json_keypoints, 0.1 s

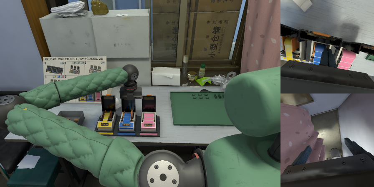R 755 -519 278, 0 0 -100, 0 -100 0, 110. L 591 386 93, 1 1 -100, 0 -100 -1, 2. Base. Camera -219 263 726, 83 8 -56, 6 -100 -4
{"right": {"points": [755.1, -518.7, 397.5, 754.8, -453.7, 277.6, 754.9, -583.7, 277.5]}, "left": {"points": [589.8, 384.8, 213.0, 590.6, 374.8, 92.9, 590.5, 396.6, 93.1]}, "base": [0.0, 0.0, 0.000]}

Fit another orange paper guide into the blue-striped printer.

{"right": {"points": [755.4, -518.8, 397.3, 755.1, -453.6, 277.4, 755.2, -583.6, 277.2]}, "left": {"points": [589.9, 385.6, 200.8, 590.7, 376.5, 80.7, 590.7, 396.5, 80.9]}}
